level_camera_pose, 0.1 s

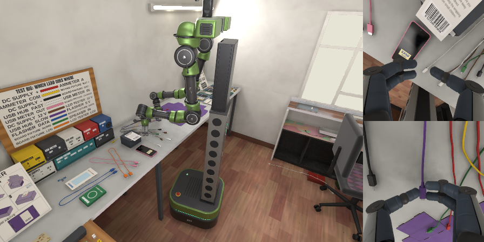R -200 924 1581, 0 100 7, -38 -7 92, 8, tips 0 -15 127, 12 11 130, -12 10 130. L -250 833 1229, 2 100 -4, -2 4 100, 23, tips 0 21 129, 12 -20 131, -12 -20 131. Base. Camera 1757, 1 50 86, 100 -2 0
R450731645500600507462493592008t500500500i500500500m500500500 L437708557502600496498504600023t500500500i500500500m500500500 B500500500

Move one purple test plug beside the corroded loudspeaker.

R444717643498599511460489591000t500503499i500497499m500496498 Li500499500
